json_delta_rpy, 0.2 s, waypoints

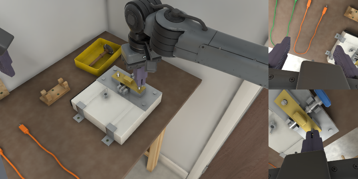R 438 -233 955, 0 0 -100, -50 -87 0, 3. L 548 89 1122, 10 2 -99, 21 -98 0, 94. Camera 188 128 1412, 39 -53 -75, -79 -62 2

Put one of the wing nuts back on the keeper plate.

{"right": {"position": {"x": 0.0, "y": 0.0, "z": -6.0}, "grip": 0.00}, "left": {"position": {"x": 0.1, "y": -0.1, "z": 0.1}}}
